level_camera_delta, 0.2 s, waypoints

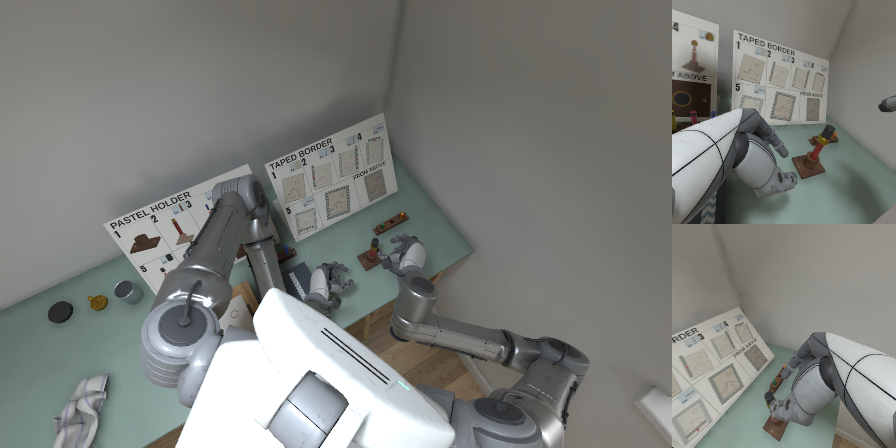R 139 898 413, -48 74 48, 71 1 71, 21, tips 14 25 134, 16 77 135, 7 46 80, -11 44 71. L 30 1026 380, 70 64 31, 41 0 -91, 13, tips 15 -30 134, 17 -71 136, 7 -47 80, -11 -43 71. Base. Camera 1139, 0 88 47, 100 0 0

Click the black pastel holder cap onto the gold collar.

R499499498500500500500t500500500i500500500m500500500r500500499 L500500500500500500499t500500500i500500500m500501499r500500500 B500500500
